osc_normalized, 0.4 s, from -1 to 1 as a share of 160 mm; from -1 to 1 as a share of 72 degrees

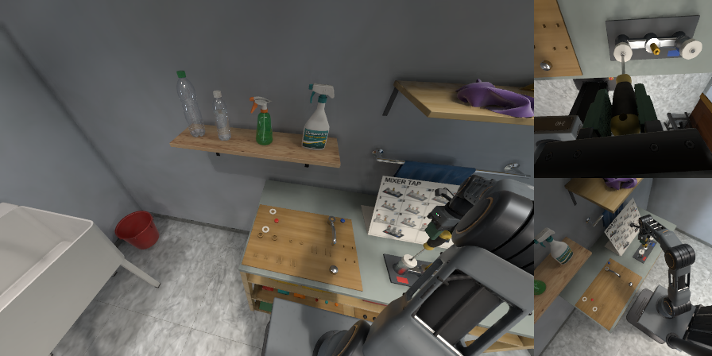R 444 -299 278, -7 -1 -100, 14 -99 0, 31. Base. Camera 21 184 808, 72 16 -68, 21 -98 0

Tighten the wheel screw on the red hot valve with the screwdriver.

[-0.021, -0.053, -0.001, -0.001, 0.002, -0.602, 0.54, 0.000, 0.000, 0.000]
